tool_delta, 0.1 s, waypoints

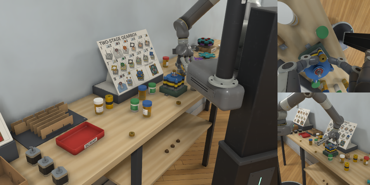R 270 539 1358, 7 97 -23, 29 -24 -93, 24, tips 0 -25 158, 30 125 157, 0 23 160, -30 125 157. Base. Camera 647, 1 44 90, 100 -1 0

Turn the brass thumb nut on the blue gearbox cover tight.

R500500501500500501497t500503500i500500501m500498500r500500500 B500500500
